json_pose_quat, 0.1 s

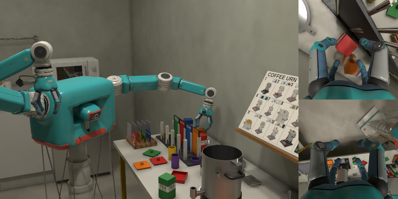R 312 -393 478, 0 0 -100, 0 100 0, 60, tips 0 -37 123, 36 0 123, 0 36 123, -36 0 123. L 474 577 153, -15 -24 -96, -51 -81 28, 73, tips 0 43 124, 43 0 123, 0 -43 123, -43 0 123. Base. Camera 1253 -1088 784, -56 79 -24, 82 57 -2
{"right": {"position": [0.312, -0.393, 0.478], "rotation": [0.002, 0.000, 1.000, 0.000], "gripper": 0.060, "thumb": [0.000, -0.037, 0.123], "index": [0.036, 0.000, 0.123], "middle": [0.000, 0.036, 0.123], "ring": [-0.036, 0.000, 0.123]}, "left": {"position": [0.474, 0.577, 0.153], "rotation": [0.135, 0.951, -0.275, -0.038], "gripper": 0.073, "thumb": [0.000, 0.043, 0.124], "index": [0.043, 0.000, 0.123], "middle": [0.000, -0.043, 0.123], "ring": [-0.043, 0.000, 0.123]}, "base": [0.000, 0.000, 0.000]}

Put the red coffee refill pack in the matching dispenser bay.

{"right": {"thumb": [0.000, -0.037, 0.124], "index": [0.037, 0.000, 0.123], "middle": [0.000, 0.037, 0.123]}, "left": {"position": [0.472, 0.575, 0.137], "index": [0.043, 0.000, 0.124], "middle": [0.000, -0.043, 0.124], "ring": [-0.043, 0.000, 0.124]}, "base": [0.000, 0.000, 0.001]}
